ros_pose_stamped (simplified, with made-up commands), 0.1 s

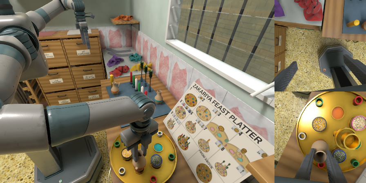R 365 -685 113, 0 0 -100, 100 8 0, 31. L 415 195 325, 0 0 -100, 0 -100 0, 128. Base. Camera 204 -938 633, 42 70 -57, 86 -51 0
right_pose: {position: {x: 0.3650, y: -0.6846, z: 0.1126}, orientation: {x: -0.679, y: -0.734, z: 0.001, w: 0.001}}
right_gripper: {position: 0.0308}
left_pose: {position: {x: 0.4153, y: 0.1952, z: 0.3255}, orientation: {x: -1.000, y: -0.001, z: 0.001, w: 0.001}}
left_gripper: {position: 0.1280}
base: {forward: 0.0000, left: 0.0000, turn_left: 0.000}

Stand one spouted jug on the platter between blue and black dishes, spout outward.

right_pose: {position: {x: 0.3658, y: -0.6846, z: 0.1055}, orientation: {x: -0.679, y: -0.734, z: 0.001, w: 0.001}}
right_gripper: {position: 0.0208}
left_pose: {position: {x: 0.4152, y: 0.1953, z: 0.3255}, orientation: {x: -1.000, y: -0.001, z: 0.001, w: 0.000}}
base: {forward: 0.0002, left: 0.0001, turn_left: 0.000}
